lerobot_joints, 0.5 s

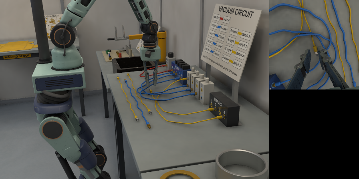R joints 5 33 18 121 -20 29 -57, 434 69 59, 0 0 -100, -100 9 0, 23. Torso joints 392. Base. Camera 92 -1393 564, 16 93 -34, 98 -19 -5
{"j1.pos": 5.4, "j2.pos": 33.1, "j3.pos": 17.6, "j4.pos": 121.0, "j5.pos": -20.1, "j6.pos": 28.6, "j7.pos": -57.3, "grip.pos": 16, "t1.pos": 391.9, "forward.pos": 0.0, "left.pos": 0.0, "turn_left.pos": 0.0}

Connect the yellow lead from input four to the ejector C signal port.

{"j1.pos": 3.0, "j2.pos": 37.7, "j3.pos": 14.6, "j4.pos": 120.8, "j5.pos": -22.5, "j6.pos": 23.8, "j7.pos": -55.2, "grip.pos": 16, "t1.pos": 391.9, "forward.pos": 0.3, "left.pos": -0.1, "turn_left.pos": 0.0}
